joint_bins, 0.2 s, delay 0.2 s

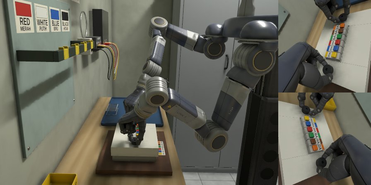R joints 11 106 -125 97 64 -27 61, 467 47 99, 0 -1 -100, 69 72 -1, 10, tips 15 29 125, 15 65 125, 7 44 65, -10 42 58, -21 41 53. L joints 5 26 17 101 29 -109 -56, 470 219 98, 0 0 -100, -65 76 0, 10, tips 17 -30 124, 15 -65 125, 6 -44 64, -10 -41 57, -22 -41 52. Torso joints 595. Base. Camera 467 980 483, -1 -96 -26, -100 1 2

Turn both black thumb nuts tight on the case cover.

118 124 132 129 121 94 170 0 129 130 128 128 126 128 128 128 126 128 128 127 128 128 127 161 138 84 109 157 122 111 0 128 131 129 128 126 129 128 128 129 128 128 128 128 128 128 128 128 128 128
